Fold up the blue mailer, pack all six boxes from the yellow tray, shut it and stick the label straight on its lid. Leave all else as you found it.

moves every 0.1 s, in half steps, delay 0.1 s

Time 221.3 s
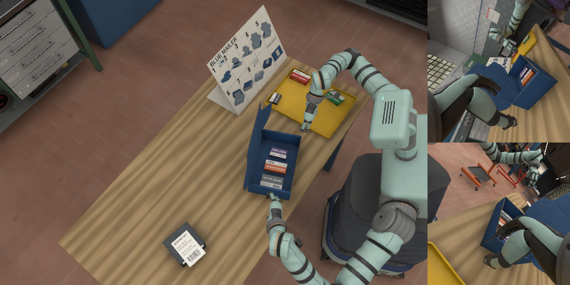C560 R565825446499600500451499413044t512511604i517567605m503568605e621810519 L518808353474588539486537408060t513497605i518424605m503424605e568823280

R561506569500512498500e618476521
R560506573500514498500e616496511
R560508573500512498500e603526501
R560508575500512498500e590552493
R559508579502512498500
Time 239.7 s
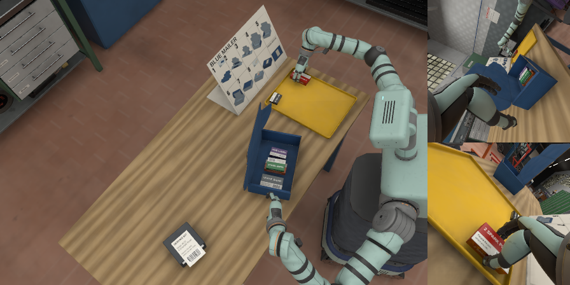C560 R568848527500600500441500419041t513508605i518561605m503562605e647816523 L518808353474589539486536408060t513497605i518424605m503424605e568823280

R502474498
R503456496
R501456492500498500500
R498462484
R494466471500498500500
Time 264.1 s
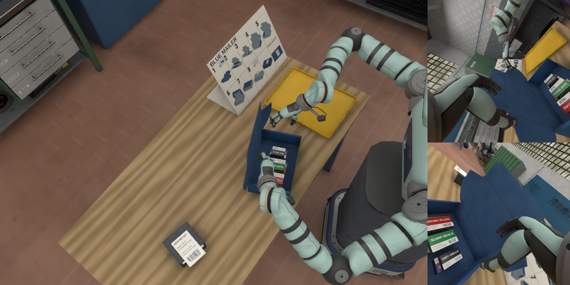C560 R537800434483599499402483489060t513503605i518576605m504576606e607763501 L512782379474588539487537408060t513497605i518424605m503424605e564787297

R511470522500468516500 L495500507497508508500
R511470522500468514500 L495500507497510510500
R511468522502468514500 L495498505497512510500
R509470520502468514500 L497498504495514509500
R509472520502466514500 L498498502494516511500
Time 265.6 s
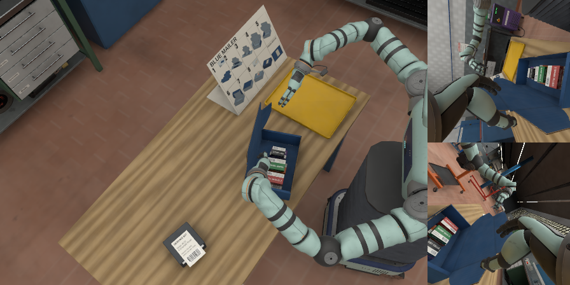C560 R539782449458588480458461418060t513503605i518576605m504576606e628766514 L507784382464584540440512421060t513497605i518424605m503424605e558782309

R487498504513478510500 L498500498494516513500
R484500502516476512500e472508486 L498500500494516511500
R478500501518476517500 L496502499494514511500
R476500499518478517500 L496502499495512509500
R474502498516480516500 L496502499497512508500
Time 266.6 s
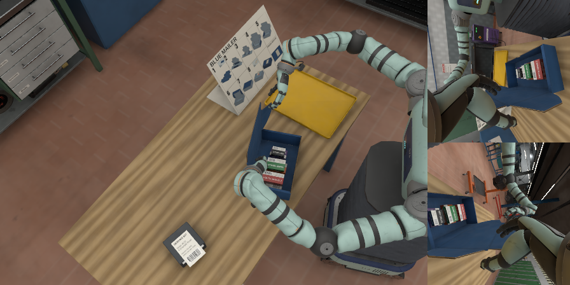C560 R526784451444581483503481402060t513503605i518576605m504576606e613772506 L503787382460581543421494439060t513497605i518424605m503424605e555779315

R490530503 L492528501
R492540503 L492540501
R492546501 L492546503502498500500
R492544501496508499500 L491544505505488495500
R492536499490514499500 L493536505510480489500
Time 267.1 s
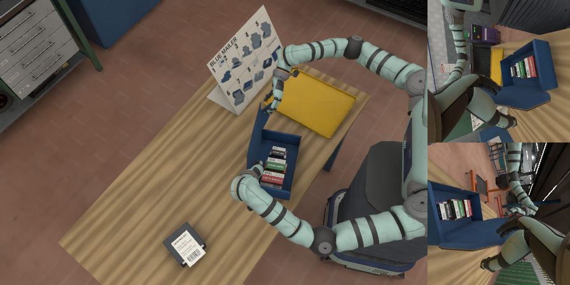C560 R523794452443580483504482402060t513503605i518576605m504576606e612778504 L501796383460581543421493439060t513497605i518424605m503424605e556784317

R496518497492510499500 L498518502507486493500
hold
hold
R502498500
R502498500
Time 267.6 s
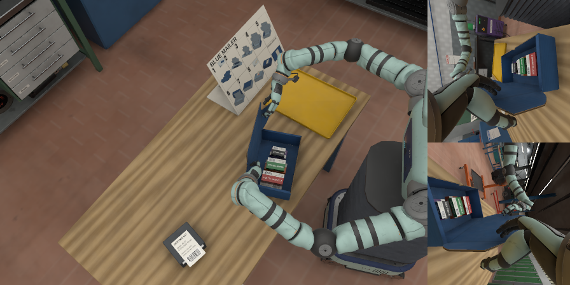C560 R521799452443580483497477403060t513503605i518576605m504576606e613782504 L499801384460581543427500431060t513497605i518424605m503424605e557788316

hold
hold
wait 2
R502496498498502500500 L504496499502496498500
R504496499498504500500 L507494497505490495500
R504496499496506497500 L507494497507488495500
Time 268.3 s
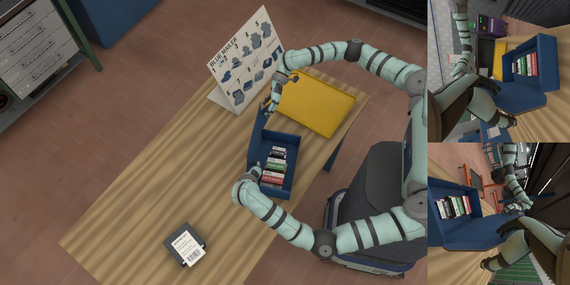C560 R521799452443580483496476403060t513503605i518576605m504576606e613782504 L500801384460581543429502430060t513497605i518424605m503424605e557789316

R505496497496506497500 L507494497507488495500
R505496497496506499500 L508494499507488493500
R506496499496506499500 L508494499507488493500
R506494499496506499500 L507494497507488493500
R504494499496506499500 L508494497507486493500
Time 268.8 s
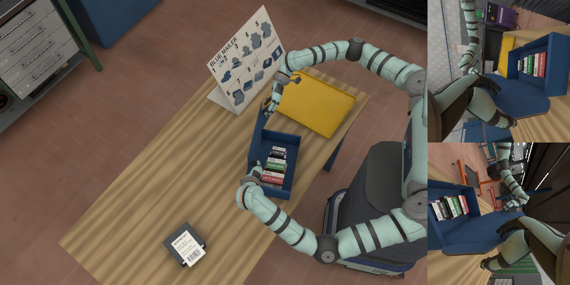C560 R522799451443580483490473404060t513503605i518576605m504576606e614782505 L501800383459581543438511422060t513497605i518424605m503424605e559792312

R504496499494508499500 L508494497507484491500
R505496497494508499500e504496503 L508494497507484491500
R505496497494508499500m499500499 L510494497509484491500t501500500
R507496497494508497500 L510494497509484491500
R507494497492510497500 L510496497509482491500
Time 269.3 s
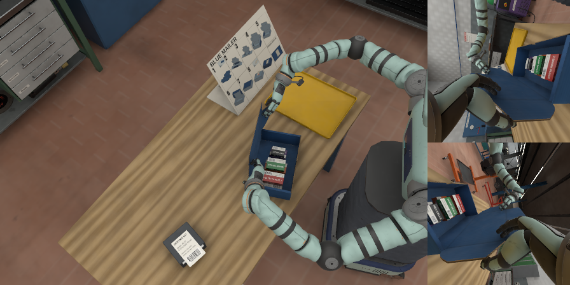C560 R523799451443580483482468407060t513503605i518576605m504576605e616781507 L503799383460581543452521415060t512497604i518424605m503424605e562795308

R507494497492510499500 L510494497509482491500
R508496497490514499500 L512494498512480490500t502500500
R513496494488516496500m500500501 L512494498512478488500t503500500
R513496492486518496500 L514494498512476486500
R513496492484522496500 L514494500514472486500t504500500
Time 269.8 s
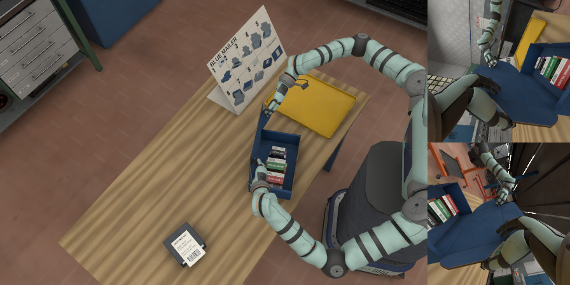C560 R524798450443580483471461412060t513503605i518576605m503576605e620780509 L505798382460581543469532410060t511497604i518424605m504424605e565800303

R511496492484522496500 L512494502516470486500
R507494493484522496500 L512494502516470484500m498500500
R507494491484522496500 L512494504516470484500t504501500
R508494489484522496500 L511494506514470484500t504501500
R509496481484522496500 L513494506514472486500t505501500
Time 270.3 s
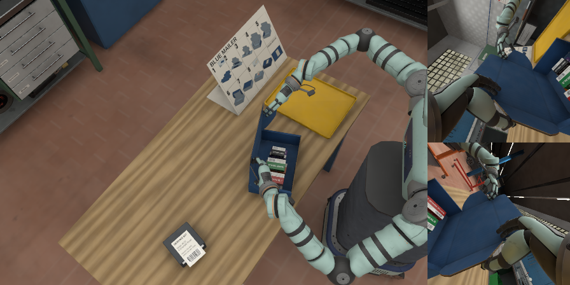C560 R526798448443580483450450429060t512503605i518576605m503576606e623776512 L508797383460581543503548412059t512497604i518424605m504426605e570804298

R509496477484522496500 L513496508512478490500m498498500
R508496473488516496500 L518496517509484493500m498497500
R504496470t502502500 L523498525505490495500
R502498472 L522498527m499496500
R501498478t503504500 L517498525502498500500t503499501m501499500
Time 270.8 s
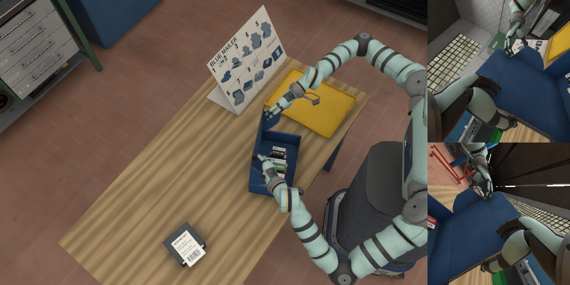C560 R528797442443581483440446441063t511501604i518576605m503576606e622782510 L512797387460581543521554418061t513498604i518424605m502424605e572807297

R502496486 L510498514m501501500
R501496494500500502500t503504501 L506496503500500500500t503498501m501501500
Rt502504501 Lt503497500
Rt502505501
L504498501t502497500
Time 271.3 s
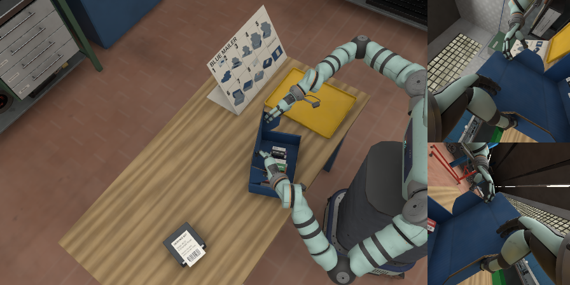C560 R527797439443580483441445441062t513501604i518576605m503576606e621784509 L514797390459581543521554418062t514498605i518424605m503424605e572808299

Rt501505500
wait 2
Lt502498500
Rt500501500i500496500m500496500 Lt500499500i500505500m500505500
Ri500495500m500495500 Lt499500500
Rt499500500i500495500m500495500 Li500505500m500505500
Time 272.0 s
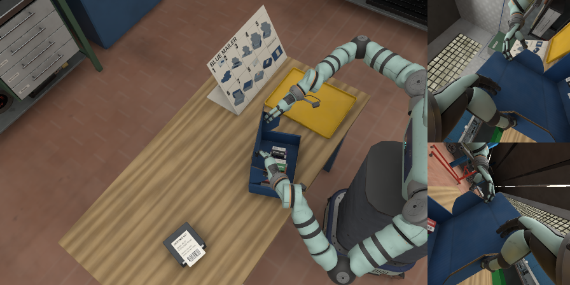C560 R527797439443580483441445441059t513503604i518575605m503575606e621784509 L514797390459581543521554418060t513497604i518425605m503425605e572808299

Ri500495500m500495500 Li500505500m500505500
Rt500501500i500495500m500495500 Li500505500m500505500
Ri500495500m500495500 Li500505500m500505500
Ri500495500m500494499 Li500505500m500505500
Ri500495500m500494499 Li500505500m500505500
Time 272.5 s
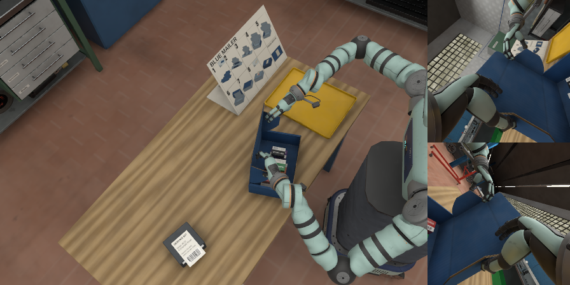C560 R527797439443580483441445441053t512502604i518567605m503567606e621784509 L514797390459581543521554418053t511498604i518433605m503433605e572808299

Ri500495500m500495500 Li500505500m500505500
Ri500495500m500496500 Li500505500m500505500
Ri500495500m500496500 Li500505500m500505500
Ri500495500m500495500 Li500505500m500505500
Ri500495500m500495500 Li500505500m500505500
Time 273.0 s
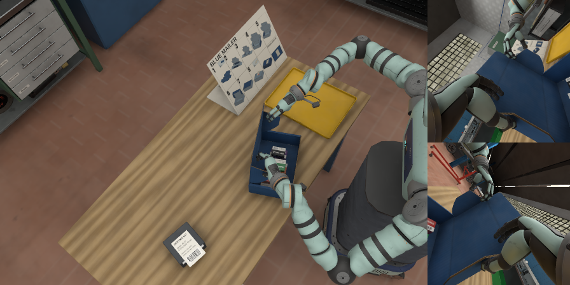C560 R527797439443580483441445441046t511502604i518560605m503560605e621784509 L514797390459581543521554418046t511499604i518440605m503440605e572808299

Ri500495500m500495500 Li500505500m500505500
Ri500495500m500495500 Li500505500m500505500
Ri500495500m500495500 Li500505500m500505500
Ri500494500m500495500 Li500505500m500505500
Ri500494500m500495500 Li500506500m500505500
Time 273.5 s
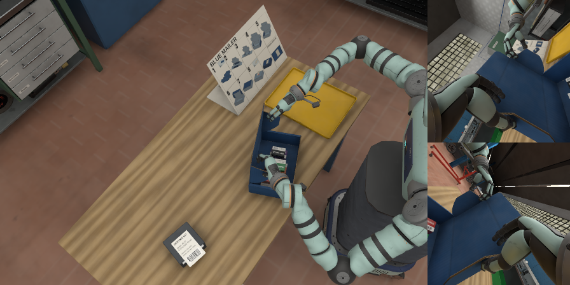C560 R527797439443580483441445441038t511502604i518552606m503553605e621784509 L514797390459581543521554418038t511499604i518448605m503447605e572808299

Ri500494500m500495500 Li500506500m500505500
Ri500494500m500495500 Li500506500m500505500
Rm500495500 Li500505500m500505500
Rt501506501i499497499m500500499 Lt502495500i499502498m500500499
Rt501511501i499496498m500500499 Lt502490500i499504497m500500498
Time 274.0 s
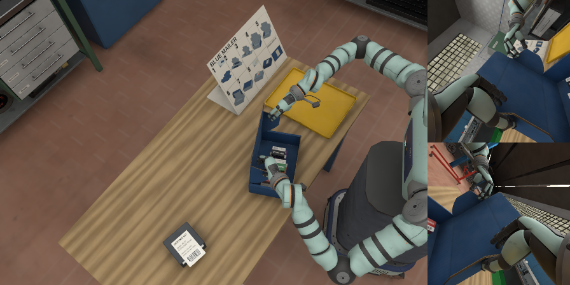C560 R527797439443580483441445441030t511502604i518544606m503544605e621784509 L514797390459581543521554418030t511498604i518456606m503456606e572808299

Rt502516500i499494497m500499499 Lt502485500i499506497m501501498
Rt502516499i500494497m500498499 Lt502486500i500505498m501502499
Rt502517498i500494498m500494499 Lt502485498i500507498m500507499
Rt502514497i499492497m500492498 Lt502487498i499508497m500508499
Rt501512498i499494498m501492499 Lt502488498m500508499
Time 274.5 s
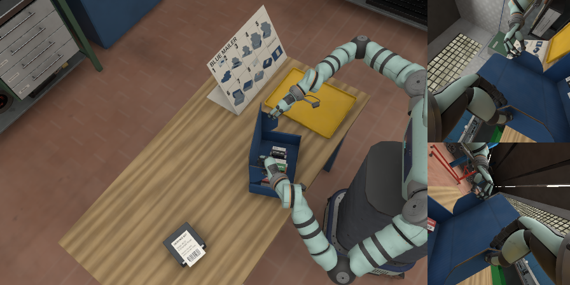C560 R527798439443580483441445441013t512514605i517536602m503543604e621784509 L514797390459581543521554418015t511487604i517463602m504457603e572808299

Rt501508499i499497499 Lt502492499i499503499m500505500
Rt502510498m501493498 Li500499501
Lt502491499
Rt502514497 Lt502489498i499502499m501504497
Ri500497499m500495497 Lm502505497
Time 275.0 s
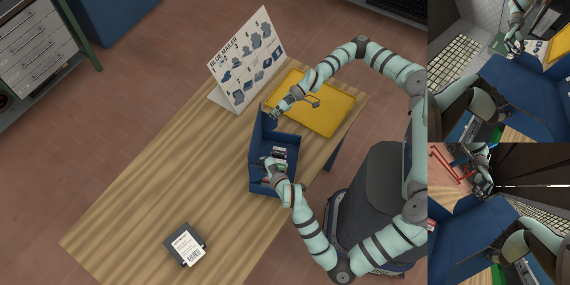C560 R527797439443580483441445441004t512519604i516532602m504538605e621784509 L514797390459581543521554418004t511482604i517467602m503463605e572808299

Lt502487497
hold
Rt503513497i500498499 Li500503499
Lt503488498
Lm498505497
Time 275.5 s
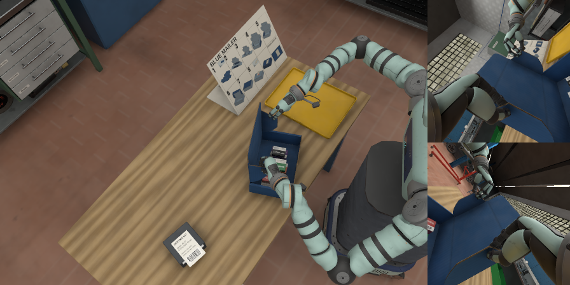C560 R527797439443580483441445441003t511520604i517532602m503538606e621784509 L514797390459581543521554418002t511480604i517468602m506463605e572808299

Rm501493496 Lt503490498i499500500
Lt504488498m499506497
Li499501500
Li500503499
hold
hold
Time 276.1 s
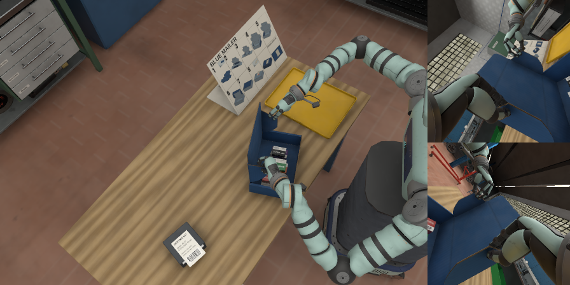C560 R527797439443580483441445441003t511520604i518532602m503538606e621784509 L514797390459581543521554418003t511480604i516467602m503463605e572808299

hold
hold
R504496499t504512497i499499499m501492495
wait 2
R503498496506490499500 L502498498496508501500e493496505
R503498496512482498500 L502498498489516505500
R502498500517478496500 L503498496487522506500
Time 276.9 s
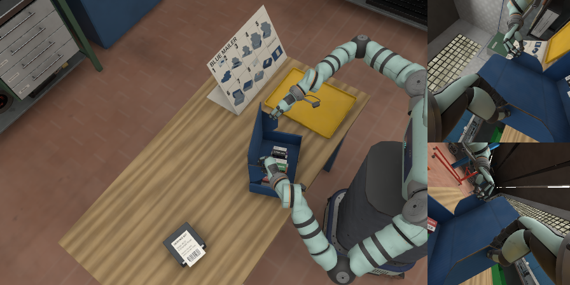C560 R528798439443581483441446440003t512520604i517533602m504538605e620782509 L514797390460581543520553418003t511480604i516468601m503463605e572808299

R504498501519474495500e486440498 L505498497485524506500
R504496503519472495500 L505498497483524508500
R504496503519472497500t501511498i499497499 L504498499483524508500
R504498501516474498500 L506498499483524506500
R504500499514478498500 L507500497485522506500
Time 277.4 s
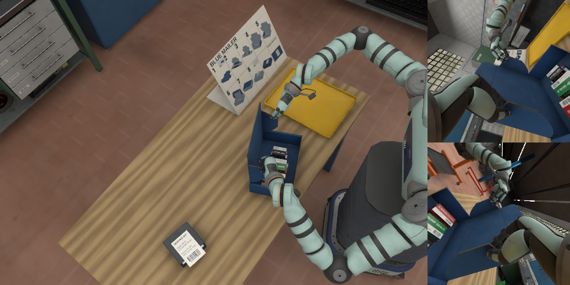C560 R528798439450586485459461417001t514521604i517534602m504536604e617770509 L514798389464585538496540408001t513480604i516468602m503465604e567801300

R506502499512484500500t499510498i500495498 L507502497487516506500t501491498i501501500
R508504499512488504500 L509504495491512507500t500492498i501500500m501502498
R519508497508494511500 L519508493496506512500t500493498i501499500
R529514492507500519500t499511497i499497498 L531514492503502519500m500503498
R536518491507500521500 L538518491507500521500t500493498i500501499m500504497
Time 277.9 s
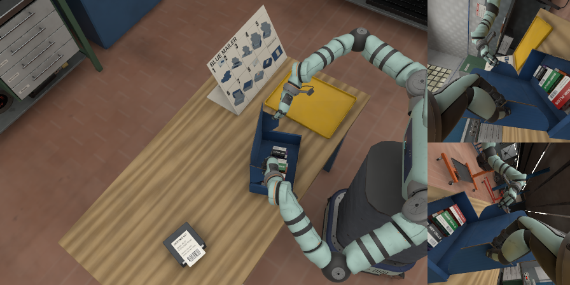C560 R530800439449585488472470409000t514521604i518533602m504534603e617772508 L517800388462586535480529406000t513479604i517466602m505465604e566799299

R536520489505500521500i499498499 L538518491507500521500t501491498i499503499m500505497
R534522489505500523500 L534520491505500523500
R534524491505500523500 L533524493505500523500m501503498
R534528491505500523500t499509498i499496498 L531526492507500521500i500504498e546552490
R530528490505500523500 L529528492507500521500
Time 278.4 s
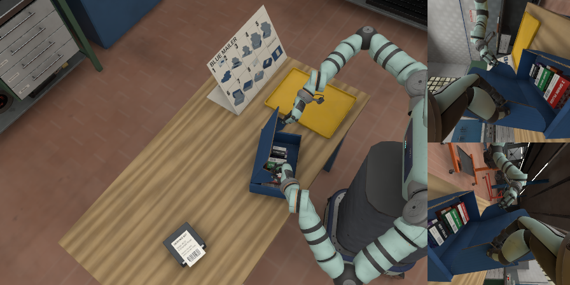C560 R538804437434575492478471407000t514522604i517534602m504535603e625776513 L525805386446575538474529408000t512478604i516466602m503465603e577810293

R528530490505498523500 L529530494507500523500
R525532492505500523500 L527530494507500523500
R525532492505500523500 L525532494507500521500
R523534491505500523500 L523532495507500521500
R519534493505500523500 L519534495505500523500
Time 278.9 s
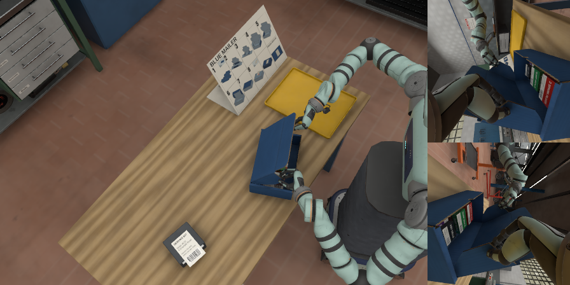C560 R546813435418557496485472405000t513522604i518533602m504535603e634793513 L533813384431558543467528410000t512478604i516467602m503465603e591823290

R517532494505500521500 L517532494505498521500
R510520497502500512500 L510520497504498513500
R504506499
Rt500509498i499498499m500497498 Lt501492499i500503499
Rt500510498i499497498 Lt501494499i500502499
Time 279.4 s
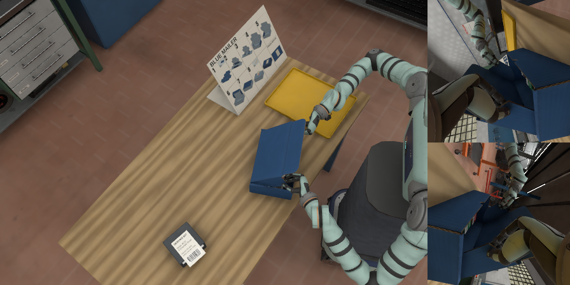C560 R549819434411545498489473404000t513522604i518533602m504534603e641805510 L536819383423545544464526410000t511478604i516467602m503465603e602829290

Rt500508499i499497499m500498499 Lt501495499m501502499
Rt500503500i499499500m500499500 Lt501498500i500501500m500501500
Rt500499500i500501500m500501500 Lt500500499i500499501m500499500
Rm500501500 Lt500501500i500498501
Rt500498500i501502501m500502500 Lt500501500i500498501m499498500
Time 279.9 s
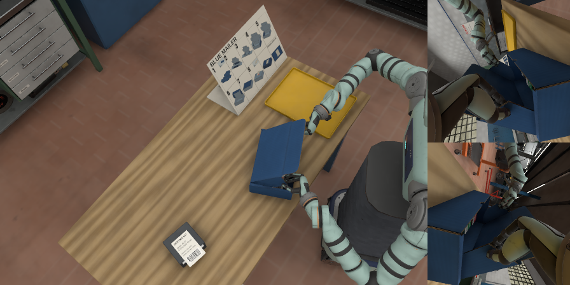C560 R549819434411545498489473404002t512520604i518533602m504535603e641806510 L536819383423546544464526410002t511480604i516466602m503465604e602829290

Rt501498500i501504502m500503500 Lt501502500i500497501m499497500
Rt501496499i503509502m500508500 Lt501505500i499489502m499492500
Rt501491499i502521502m500516501 Lt502509500i500480502m499485501
Rt501494500i500517502m500519502 Lt501506501i501480502m500482502
Rt500499501i500517502 Lt501501501i501485501m501485502
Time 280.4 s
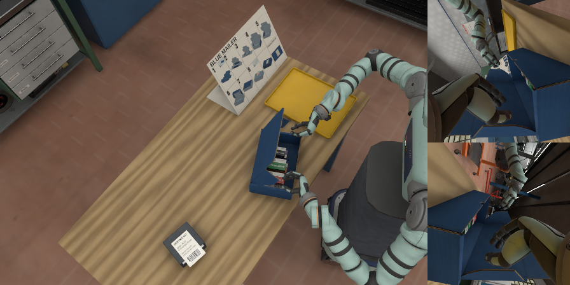C560 R549820434411546497489473404015t513515604i520541604m504544603e641806510 L536820383423546544464526410016t512485604i516457604m502457603e602829290

Rt500503501i498509501m499508501 Lt500497500i501493500
Rt500505500 Lt500495500i501497500
Rt500505500 Lt500495500
Rt500505500 Lt500495500
Rt500504500 Lt500496500i500499500
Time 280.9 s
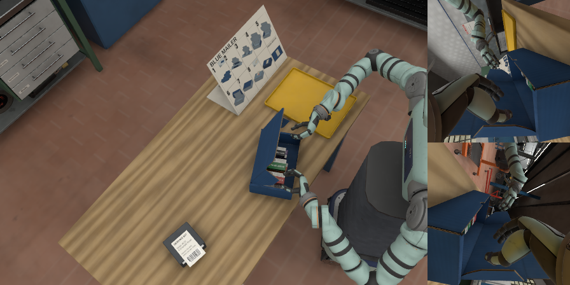C560 R549820434411546497489473404030t513516604i518558606m503558605e641806510 L536820383423546544464526411029t512484604i518442605m503442605e602829290

hold
R504496499 L506496499
R521490493 L523490495
R540484488 L540484490e523504491
R549488485 L548488489e532506490
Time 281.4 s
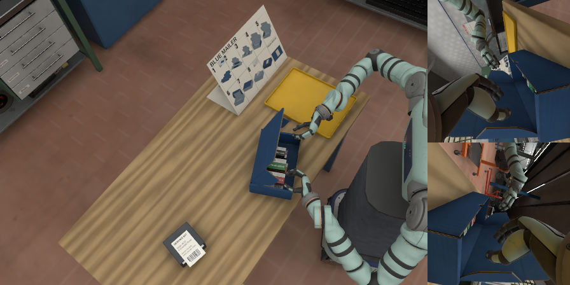C560 R552819433411546497489473404026t513519604i518558606m503558605e642806510 L539818383423546544464526410026t512480604i518441605m503442605e603830289

R548498489 L548496489e534506487
R536498503498502498500 L533498481501500496500e527498480
R523494520493502495500 L516494472503500490500e518486472
R517490533487502490500 L503490464507498483500e509476467
R517486539482502483500 L498486457507498477500e503470462
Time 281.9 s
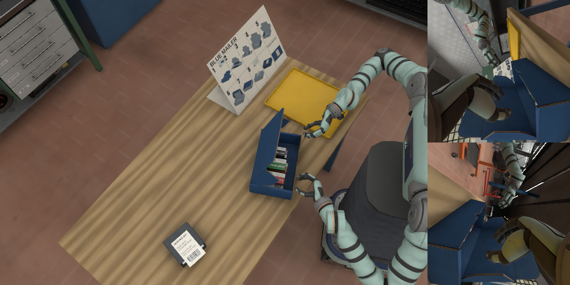C560 R561818434412547497487471405026t513519604i518558606m503558605e651807511 L548817378424548545465529411026t512480604i518441605m503442605e612829284

R516482543479504481500 L492482454510496473500
R514480544477506480500 L488478454510494471500
R514480544477504480500 L486480454510496471500
R512480542477504480500 L484480457510496471500
R509482536480504483500 L487482464510496475500
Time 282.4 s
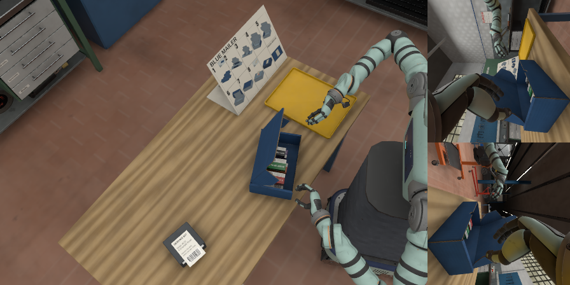C560 R566813447423562488476454415026t513519604i518558606m503558605e659790518 L545813364439563548479546413026t512480604i518441605m503442605e612819274

R508486527484504486500 L490486470507496481500
R506492515491502493500 L496490483503498490500
hold
hold
L502498500
hold
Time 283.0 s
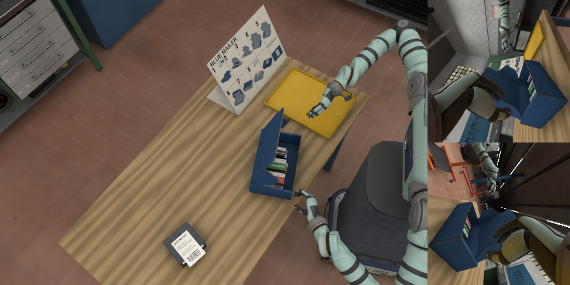C560 R567812452428567483470448420026t513519604i518558606m503558605e662778520 L544811359445568549487551415026t512480604i518441605m503442605e612814270

hold
R500484498493506493500t500495500i500506500m500506500
R501472496486510486500t500489500i500512500m500512500
R501466494482512483500t500487500i500513500m500513500
R499462496480514483500
R497460495479516481500
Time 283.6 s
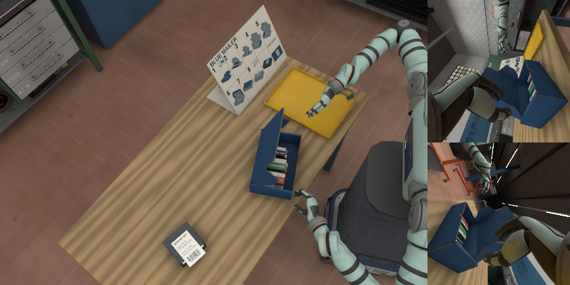C560 R567807451433572481461444427045t513511604i518568606m503568605e662778520 L544811359445568549487551415026t512480604i518441605m503442605e612814270

R499460494477516478500
R499458494477516478500
R497456495477518478500
R497456495477518476500
R499456494477518478500
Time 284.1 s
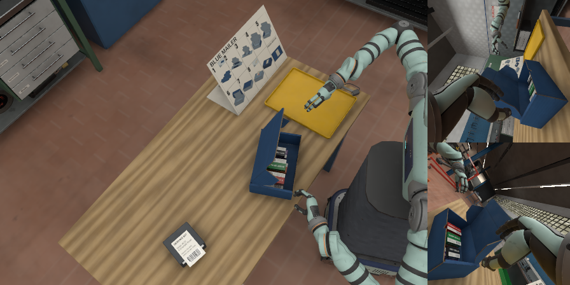C560 R566797449446580474438441448054t513506604i518572606m503572605e660779520 L544811359445568549487551415026t512480604i518441605m503442605e612814270

R499458494479518479500
R497460493481518481500
R497462492482520483500
R497464490486520484500
R495468489490518484500
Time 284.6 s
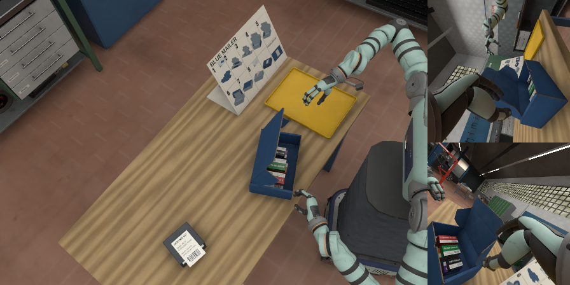C560 R565786447457584467419448472054t513506604i518572606m503572605e654776520 L544811359445568549487551415026t512480604i518441605m503442605e612814270

R494472487494518487500
R490474482500518488500
R487474478502520488500
R480474471504522484500
R471474461509522483500
